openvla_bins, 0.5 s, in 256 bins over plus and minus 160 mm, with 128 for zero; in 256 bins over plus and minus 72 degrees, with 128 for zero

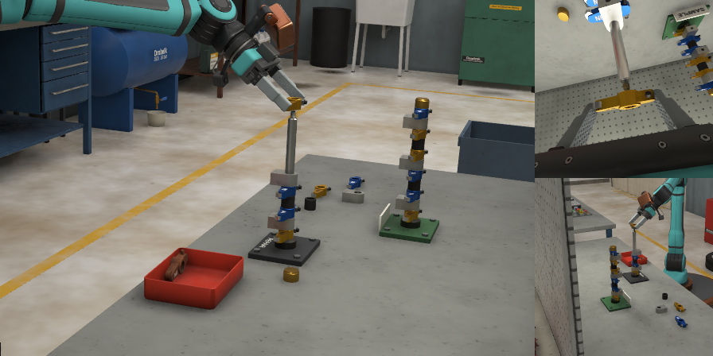R 45 -149 1703, 69 72 -5, 31 -23 92, 82. Camera 615, 5 -96 -26

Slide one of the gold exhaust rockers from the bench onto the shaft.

128 140 131 128 128 128 168
